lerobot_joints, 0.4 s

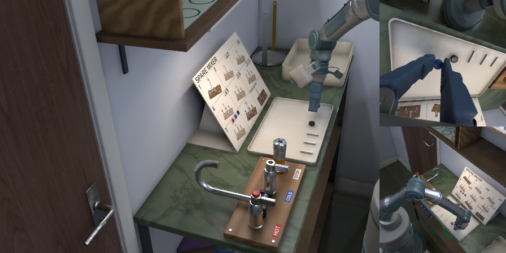R joints 17 36 97 12 58 -55, 550 -117 53, -13 22 -97, -49 83 25, 18. Torso joints 142. Base. Camera -363 1015 924, 70 -45 -55, -58 -81 -8
{"j1.pos": 17.3, "j2.pos": 36.3, "j3.pos": 96.6, "j4.pos": 11.7, "j5.pos": 58.4, "j6.pos": -54.8, "grip.pos": 20, "t1.pos": 141.7, "forward.pos": 0.0, "left.pos": 0.0, "turn_left.pos": 0.0}

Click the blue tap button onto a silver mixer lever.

{"j1.pos": 8.7, "j2.pos": 26.9, "j3.pos": 107.7, "j4.pos": 14.1, "j5.pos": 55.7, "j6.pos": -48.2, "grip.pos": 0, "t1.pos": 141.7, "forward.pos": -0.1, "left.pos": 0.0, "turn_left.pos": 0.0}
